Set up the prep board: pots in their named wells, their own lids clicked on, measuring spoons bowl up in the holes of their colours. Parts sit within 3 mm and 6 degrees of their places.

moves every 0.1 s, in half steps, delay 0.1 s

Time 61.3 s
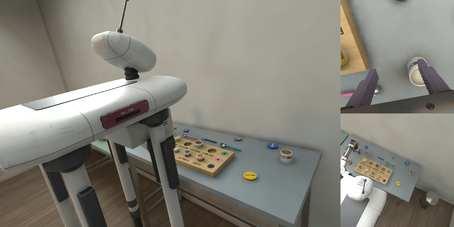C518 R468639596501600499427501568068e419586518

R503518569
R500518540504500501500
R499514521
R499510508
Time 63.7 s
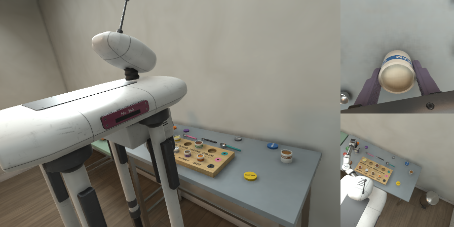C518 R469653609500600500427500568051e432593526

R522412470e483454488
R538416448e478452486
R548432430e473462482
R558458417e471480481
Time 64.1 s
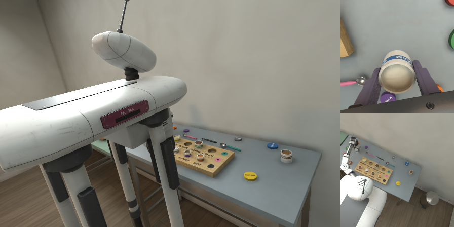C518 R473637604500600501427499568051e429585524

R563474412e478488486
R567488407e484492490
R566496405e486496491
R566498405e493496495
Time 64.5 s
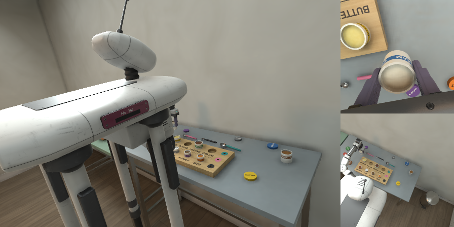C518 R485631587500600501427499568051e424582521

R566498405497500501500e502496501
R568498405e506492502
R568500405e511494506
R567498407e517496511
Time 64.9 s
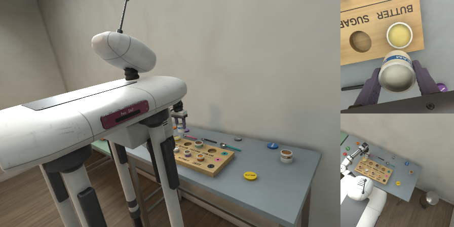C518 R499631568499600501427499568051e423580520

R567498407e521492512
R568498405e529490515
R567498407e532492518
R567496407e543492522
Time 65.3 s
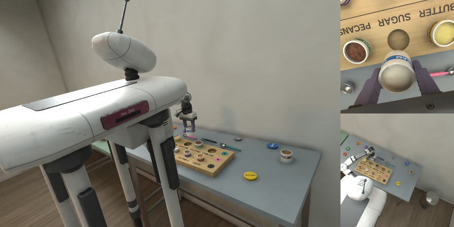C518 R513630550500600501427499568051e427579522

R565498407e549488522
R565504407e558488523
R564512410e560492524
R560528417498500499500e566502524
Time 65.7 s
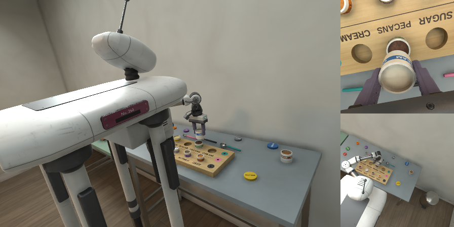C518 R527630531500600501427499568051e437576527

R552540427
R537548450
R521548471
R509536488
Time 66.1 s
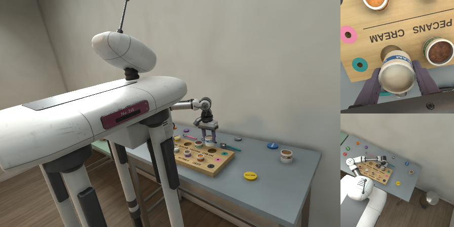C518 R538637517500600500427500568051e448578531

R503522497500500500500
R500510500
hold
hold
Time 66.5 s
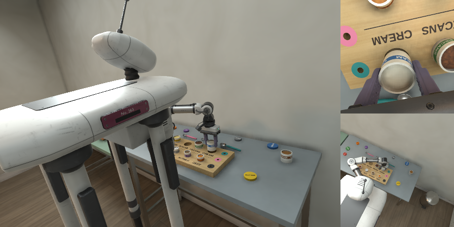C518 R539643516500600500427500568051e450581532

hold
R500502500
R500506500
R501510498
R501512498
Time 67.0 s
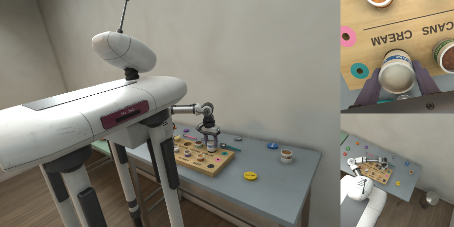C518 R539644516500600500427500568051e450581532

R500512500
R500512500
R500510500
R500510500
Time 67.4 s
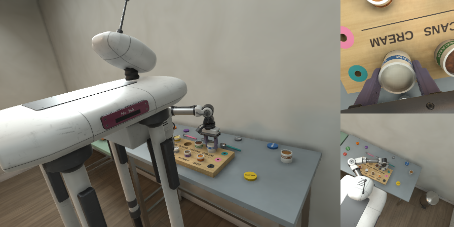C518 R539647516500600500427500568051e450583533

R500510500e500498500
R500512500
R500512500
R500508500
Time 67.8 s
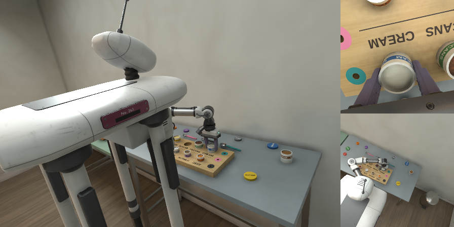C518 R539649516500600500427500568051e450583533

hold
hold
R500500500500500500517
hold
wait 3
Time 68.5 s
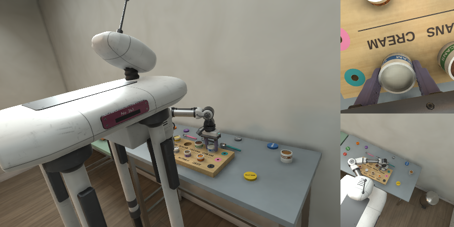C518 R539650516500600500427500568057e451584533

hold
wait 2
R500480500
R503456497
R518430492
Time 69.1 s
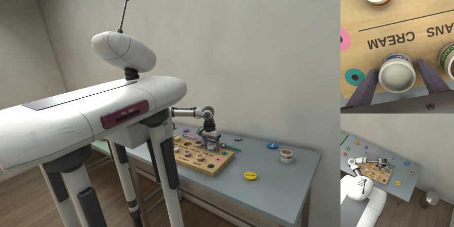C518 R539649516500600500427500568068e450583533

R536418483e540456502
R561426473e571454504
R581446463e589464507
R594474457e609480505
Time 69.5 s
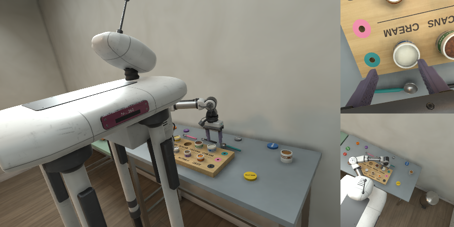C518 R546634513500600500427500568068e458576533

R599494455e614494501
R601508456e615500495
R601512456e613502488
R601514456e609504482
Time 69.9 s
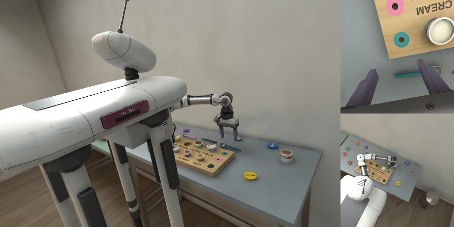C518 R565631504500600500427500568068e480573534

R602514454e609508475
R602514454e604510470
R602514454e603510463
R601516456e600516457
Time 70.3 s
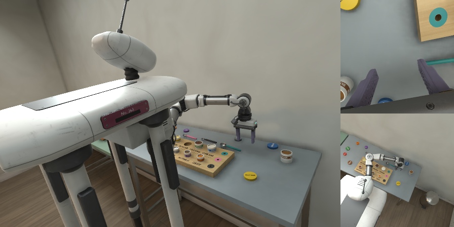C518 R586634495499600500427500568068e503574529

R603516456e596516452
R603516456e594516445
R601516456e590516439
R596516458e583518436
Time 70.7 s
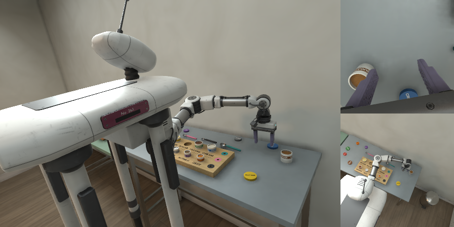C518 R607637487499600500427499568068e523577520

R588518462e574518435
R570520470e558516444
R552518478
R531516490
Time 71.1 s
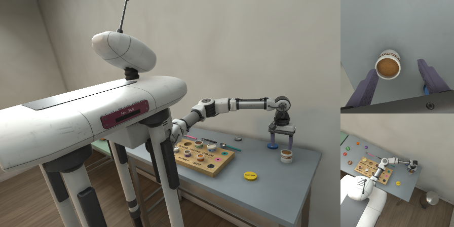C518 R624641479499600500427499568068e539581507

R517512495
hold
R501502498
hold
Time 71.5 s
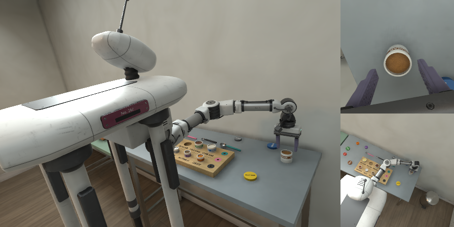C518 R628643477500600500427499568068e542583503

hold
hold
R499518502
R499536504
R499548504
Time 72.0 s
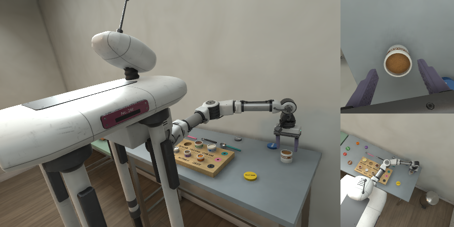C518 R628644477500600501427500568068e542583503

R499544502
R500534500
R500520500498500499472e500502500
R500510500e500496500
